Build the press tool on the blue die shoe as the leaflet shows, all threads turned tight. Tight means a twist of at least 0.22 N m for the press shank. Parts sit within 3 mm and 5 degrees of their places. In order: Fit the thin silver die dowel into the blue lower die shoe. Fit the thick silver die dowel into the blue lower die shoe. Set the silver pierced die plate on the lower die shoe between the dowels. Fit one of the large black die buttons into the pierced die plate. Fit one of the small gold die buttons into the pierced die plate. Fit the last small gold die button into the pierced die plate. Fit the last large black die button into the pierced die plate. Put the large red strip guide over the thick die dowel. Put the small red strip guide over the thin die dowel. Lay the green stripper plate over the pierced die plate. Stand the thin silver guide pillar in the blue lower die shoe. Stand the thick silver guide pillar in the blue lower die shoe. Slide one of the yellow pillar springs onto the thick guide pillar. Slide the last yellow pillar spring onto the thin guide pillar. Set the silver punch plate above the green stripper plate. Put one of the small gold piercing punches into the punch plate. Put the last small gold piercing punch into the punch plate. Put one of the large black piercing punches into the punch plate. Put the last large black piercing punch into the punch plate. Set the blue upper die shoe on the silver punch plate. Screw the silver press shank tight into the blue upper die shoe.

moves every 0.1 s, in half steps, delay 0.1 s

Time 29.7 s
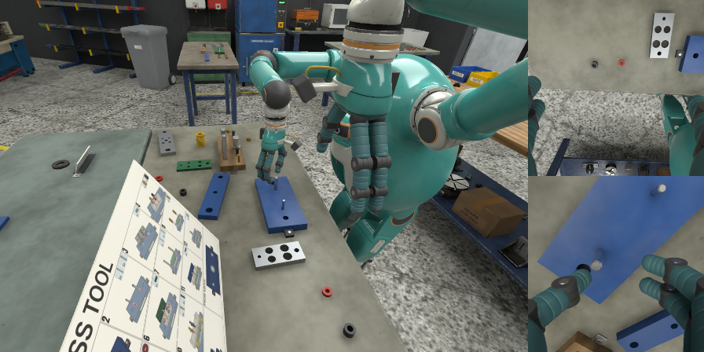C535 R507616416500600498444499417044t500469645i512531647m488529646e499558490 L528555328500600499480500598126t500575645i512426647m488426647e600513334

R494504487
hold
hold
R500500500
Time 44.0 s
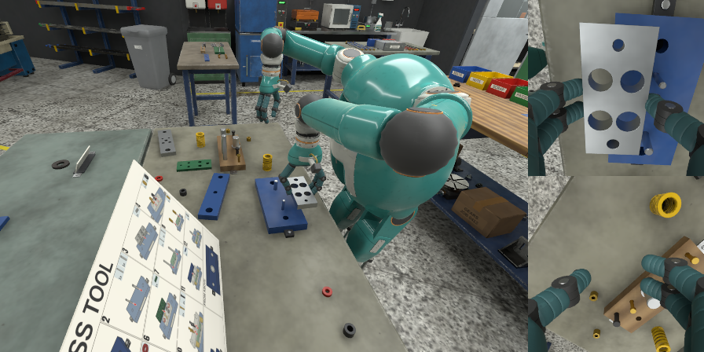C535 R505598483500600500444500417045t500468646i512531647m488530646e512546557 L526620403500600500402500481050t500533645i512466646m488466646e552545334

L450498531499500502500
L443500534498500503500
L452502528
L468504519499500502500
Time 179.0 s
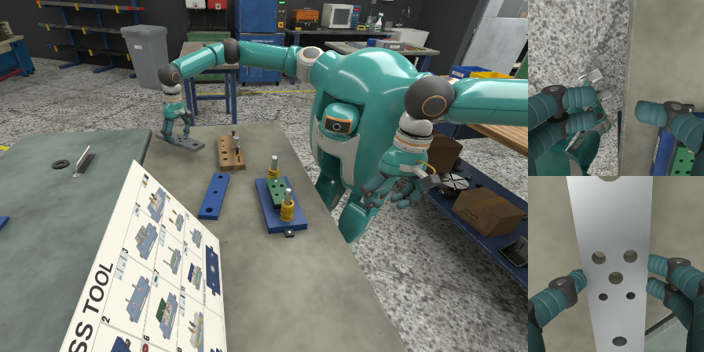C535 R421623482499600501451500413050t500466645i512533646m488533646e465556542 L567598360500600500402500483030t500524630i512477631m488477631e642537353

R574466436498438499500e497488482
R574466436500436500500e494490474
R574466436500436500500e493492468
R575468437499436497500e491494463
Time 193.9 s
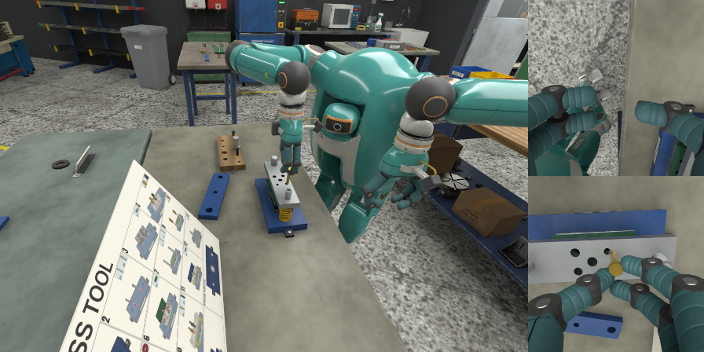C535 R516602403503600496520496402000t500490645i512512647m488501644e479548472 L567598360500600500402500483030t500524630i512477631m488477631e642537353

R498506508
hold
R500500500501500498500
hold
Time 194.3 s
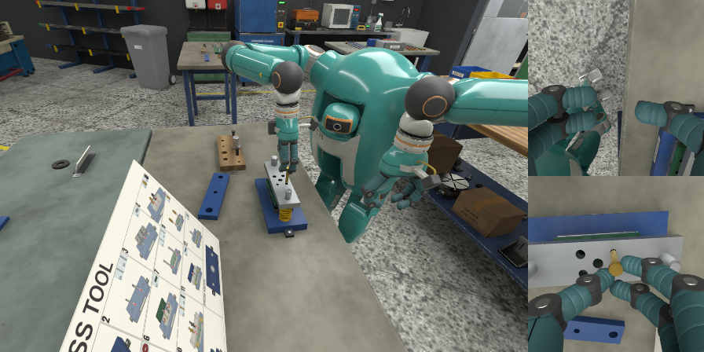C535 R516603404505600494520493402000t500490645i512512647m488501644e477548474 L567598360500600500402500483030t500524630i512477631m488477631e642537353

hold
hold
hold
R498502499
R498504499
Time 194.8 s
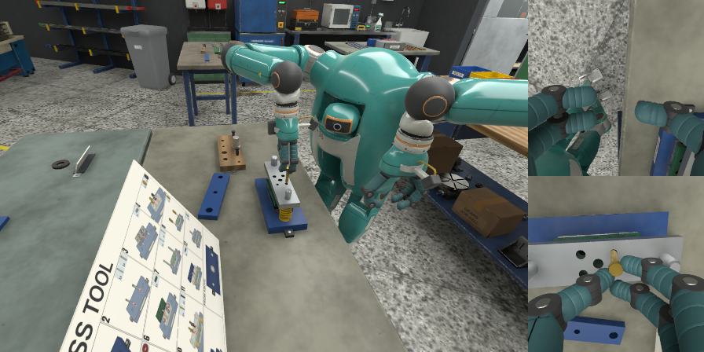C535 R515603404506600494520493402000t500490645i512512647m488501644e477548474 L567598360500600500402500483030t500524630i512477631m488477631e642537353

R498506499
R500506500
R500506500
R500504500
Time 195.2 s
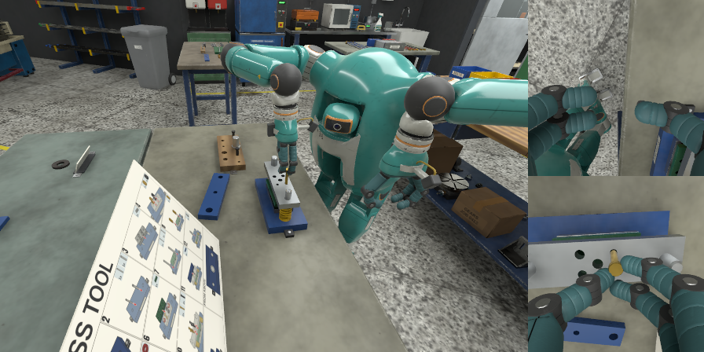C535 R515604404506600494520493402000t500490645i512512647m488501644e477549474 L567598360500600500402500483030t500524630i512477631m488477631e642537353

R500504500
R500508500
R500510500
R500510500
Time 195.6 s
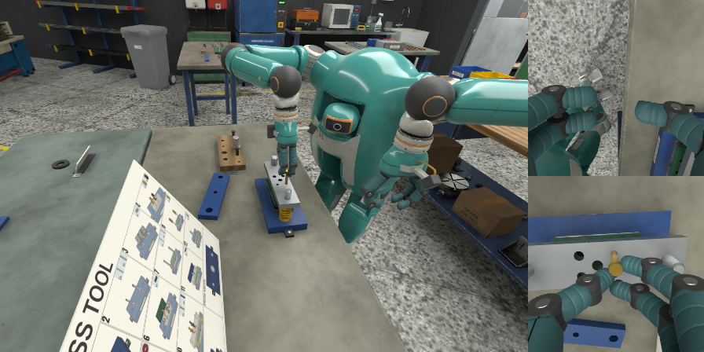C535 R515605404506600494520493402000t500490645i512512647m488501644e477550474 L567598360500600500402500483030t500524630i512477631m488477631e642537353

R500510500
R500512500
R500512500
R502512501
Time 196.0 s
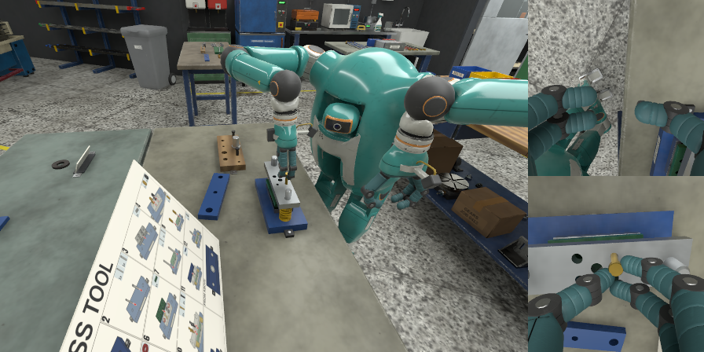C535 R515608404506600494520493402000t500490645i512512647m488501644e477551474 L567598360500600500402500483030t500524630i512477631m488477631e642537353

R502510501
R500510500
R498512499
R500512500
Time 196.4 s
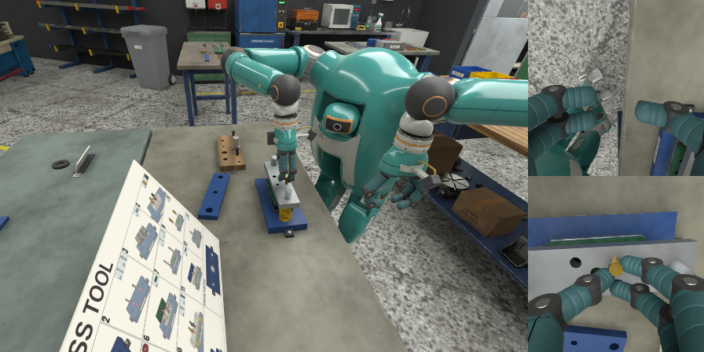C535 R515610404506600494520493402000t500490645i512512647m488501644e477552474 L567598360500600500402500483030t500524630i512477631m488477631e642537353

R500508500i500489496
R500506500
R500506500
hold
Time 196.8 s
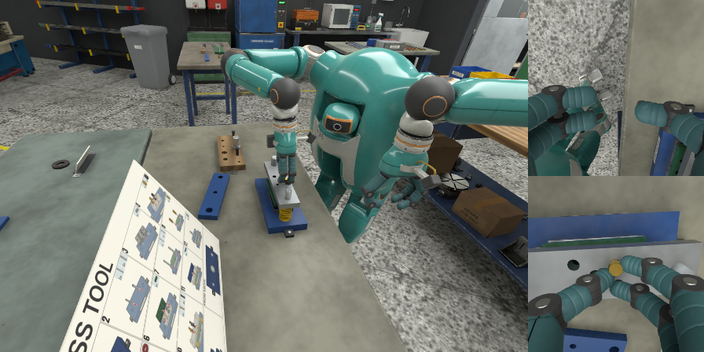C535 R515612404506600494520493402000t500490645i512512647m488501644e477554473 L567598360500600500402500483030t500524630i512477631m488477631e642537353

hold
R500500500t500503499i500494498
Rt500501500i500499500m500499500
Rt500498500i500501500m500502500
Rt500497500i500503500m500503500
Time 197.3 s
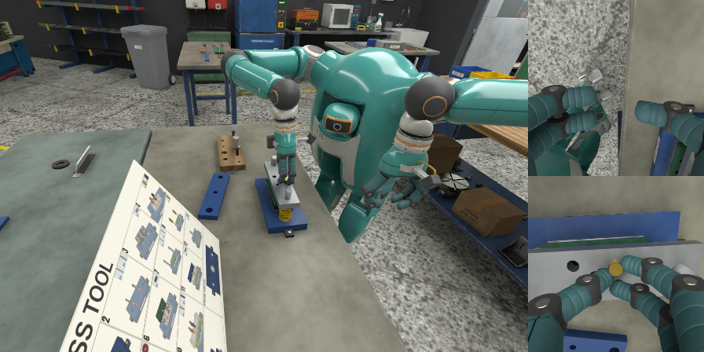C535 R515612404506600494520493402001t500489646i512513648m488501644e476554473 L567598360500600500402500483030t500524630i512477631m488477631e642537353

Rt500496499i500504499m500505500
Rt500493500i500507499m500512501
Ri500504500m500512502
Ri500502500m500511502
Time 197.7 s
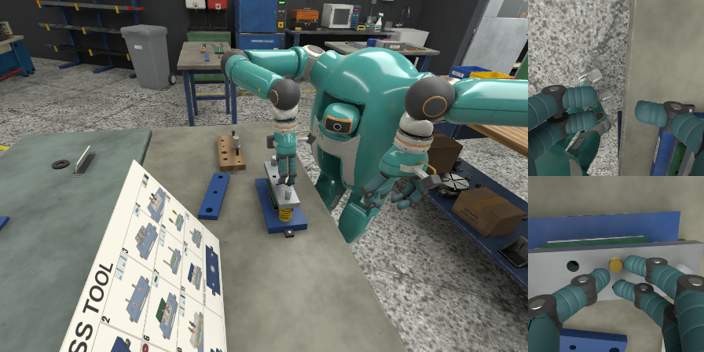C535 R515612404506600494520493402013t500483645i512518647m488509645e476554473 L567598360500600500402500483030t500524630i512477631m488477631e642537353

hold
Rm500504501
hold
hold
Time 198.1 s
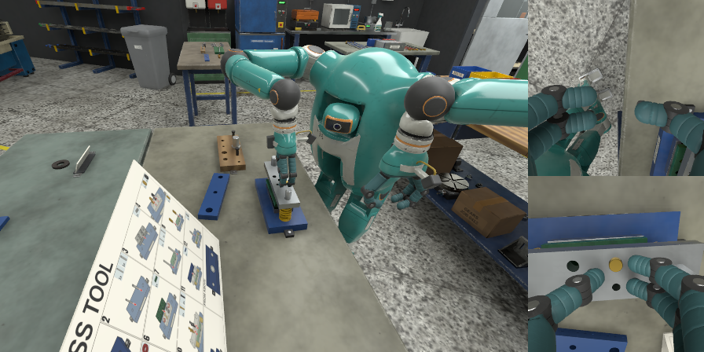C535 R515612404506600494520493402020t500481646i512519647m488518647e476554473 L567598360500600500402500483030t500524630i512477631m488477631e642537353

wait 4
R497482505500502500500
R495466513500504500500
R486460531500508500500
R477464552502514501500
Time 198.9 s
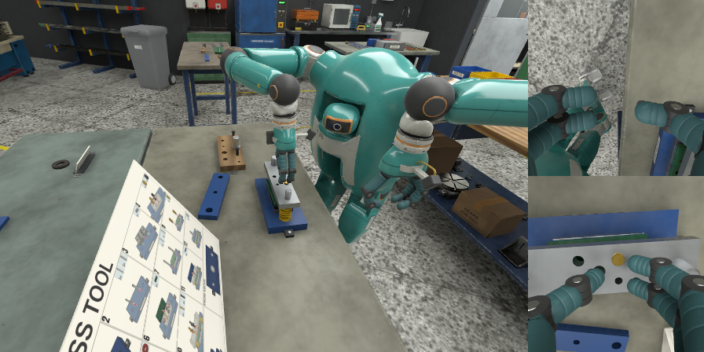C535 R515608406506600494518493402021t500481646i512519647m488518647e475551477 L567598360500600500402500483030t500524630i512477631m488477631e642537353

R466466571502518501500e469470565
R461470584502522501500
R457480591503524502500
R459494592503524502500
